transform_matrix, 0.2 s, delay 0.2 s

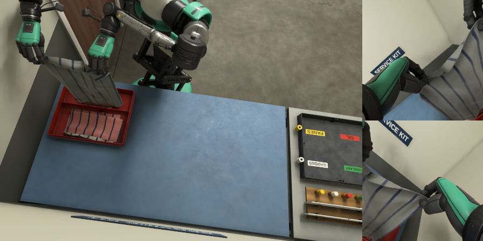R 565 -89 1261, 32 29 -90, 66 62 43, 0, tips 14 44 121, 21 54 125, 4 56 124, -12 51 122, -28 53 109. L 444 78 1244, 40 17 -90, -82 -36 -44, 0, tips 16 -45 122, 20 -57 125, 4 -57 124, -13 -52 122, -28 -54 109. Base. Camera 652 630 2083, -31 -19 -93, -67 74 7
right matrix: -0.683 0.657 0.318 0.565 0.730 0.618 0.293 -0.089 -0.004 0.432 -0.902 1.261; gripper: 0.000; thumb: 0.014 0.044 0.121; index: 0.021 0.054 0.125; middle: 0.004 0.056 0.124; ring: -0.012 0.051 0.122; little: -0.028 0.053 0.109
left matrix: 0.400 -0.824 0.402 0.444 -0.917 -0.362 0.170 0.078 0.006 -0.436 -0.900 1.244; gripper: 0.000; thumb: 0.016 -0.045 0.122; index: 0.020 -0.057 0.125; middle: 0.004 -0.057 0.124; ring: -0.013 -0.052 0.122; little: -0.028 -0.054 0.109
base: 0.000 0.000 0.000

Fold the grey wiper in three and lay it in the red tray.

right matrix: -0.689 0.654 0.312 0.555 0.725 0.626 0.288 -0.097 -0.006 0.425 -0.905 1.257; thumb: 0.017 0.055 0.117; index: 0.020 0.045 0.121; middle: 0.004 0.054 0.123
left matrix: 0.399 -0.824 0.401 0.435 -0.917 -0.361 0.170 0.072 0.004 -0.436 -0.900 1.238; thumb: 0.019 -0.066 0.110; index: 0.020 -0.042 0.118; middle: 0.004 -0.049 0.121; little: -0.028 -0.055 0.109
